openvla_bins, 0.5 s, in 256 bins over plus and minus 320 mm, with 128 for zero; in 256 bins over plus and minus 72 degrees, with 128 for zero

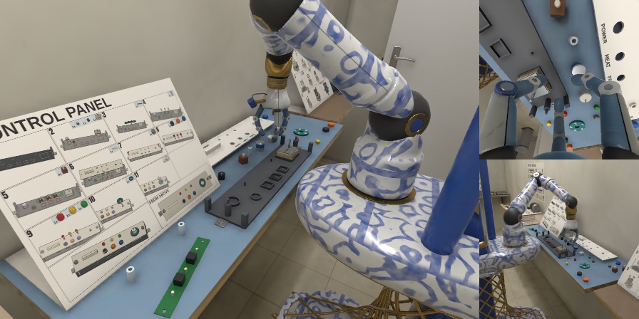R 104 -82 920, -3 88 47, -10 -47 87, 45, tips 0 -31 146, 27 15 146, -26 15 146. Base. Camera 433, 3 -88 -48

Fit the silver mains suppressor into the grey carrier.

115 129 139 130 95 110 65 128 130 128 126 127 128 130 127 128 128 128 128
